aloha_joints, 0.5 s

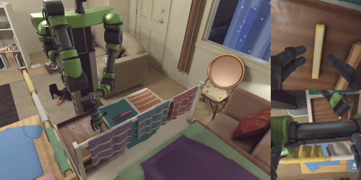R joints 2 78 132 2 110 -1, 249 -234 599, 0 0 -100, 100 0 0, 126, tips 0 -75 146, 12 74 147, -12 74 147. L joints -50 21 90 -33 -88 -128, 471 -159 78, -1 1 -100, 99 12 -1, 36, tips 0 27 145, 12 -26 147, -12 -26 147. Torso joints 561. Base. Camera 1206 -457 1004, -62 51 -59, 61 79 5
[-0.880, 0.367, 1.579, -0.572, -1.534, -2.242, 0.29, 0.000, 0.027, 0.145, 0.012, -0.026, 0.147, -0.012, -0.026, 0.147, 0.035, 1.361, 2.305, 0.027, 1.920, -0.016, 1.00, 0.000, -0.075, 0.146, 0.012, 0.074, 0.147, -0.012, 0.074, 0.147, 0.561, 0.000, 0.000, 0.000]

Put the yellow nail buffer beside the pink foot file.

[-0.898, 0.415, 1.428, -0.584, -1.457, -2.161, 0.29, 0.000, 0.028, 0.146, 0.012, -0.026, 0.147, -0.012, -0.025, 0.147, 0.035, 1.361, 2.306, 0.026, 1.919, -0.016, 1.00, 0.000, -0.075, 0.146, 0.012, 0.074, 0.147, -0.012, 0.074, 0.147, 0.561, 0.000, 0.000, 0.000]
